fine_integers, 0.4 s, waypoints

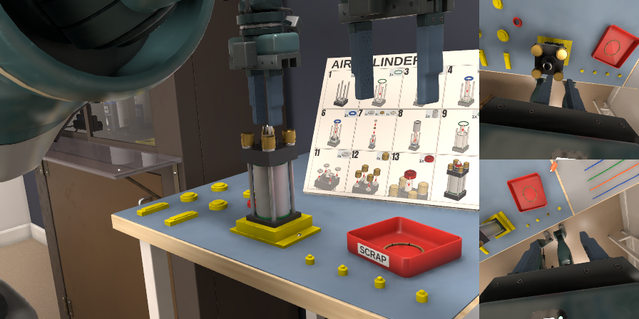R 361 -248 251, 1 0 -100, -23 -97 0, 78. L 425 5 200, 0 1 -100, -9 -100 -1, 26. Base. Camera -113 -530 310, 65 73 -22, 73 -68 -8
36141,-24760,25085,31165,-3695,164,7773,42535,547,19976,-31312,1427,-29,2592,0,0,0

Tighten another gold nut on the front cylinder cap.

36148,-24742,25103,31167,-3694,168,7773,42454,1415,21513,-29112,-11721,-119,2591,-3,-1,1
